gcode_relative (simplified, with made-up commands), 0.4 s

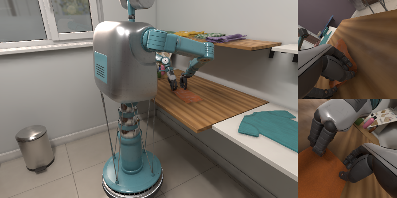R 504 1 795, 1 -3 -100, 28 96 -3, 20, tips 16 28 124, 21 65 125, 4 61 126. L 421 32 797, 9 -12 -99, 28 96 -9, 12, tips 15 -33 125, 21 -60 126, 4 -59 126. Base. Camera -500 -982 1328, 51 75 -41, 82 -57 -2

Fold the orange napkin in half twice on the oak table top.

T1 G91 G1 X-1.9 Y-5.1 Z0.1 A0.0 B0.0 C0.0 S6.2
T1 M100 (thumb) -0.9 3.7 0.1
T1 M100 (index) 0.0 -7.3 0.3
T1 M100 (middle) 0.0 -7.0 -0.7
T2 G91 G1 X-1.1 Y-3.6 Z1.0 A0.0 B0.0 C0.0 S0.0
T2 M100 (thumb) 0.1 -5.5 0.1
T2 M100 (index) 0.0 7.5 0.3
T2 M100 (middle) 0.0 7.2 0.2
